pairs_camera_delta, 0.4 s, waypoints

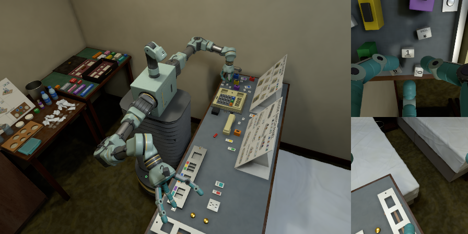R 13 293 755, 54 82 -17, -82 56 13, 142, tips 0 -82 147, 71 41 147, -71 41 147. L 418 -302 1836, 5 70 71, 5 71 -70, 32, tips 0 24 146, 21 -12 147, -21 -12 146. Base. Camera 1182, -6 -70 -71

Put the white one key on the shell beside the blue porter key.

R: position x=+0 y=+1 z=+0 thumb thumb_x=+0 thumb_y=+0 thumb_z=+0 middle middle_x=+0 middle_y=+0 middle_z=+0 | L: position x=+4 y=+28 z=+33 rotation rx=+0.2 ry=+0.5 rz=-0.1 index index_x=+0 index_y=+0 index_z=-1 middle middle_x=+0 middle_y=+0 middle_z=+0 | base forward=+0 left=+0 turn_left=+0.0
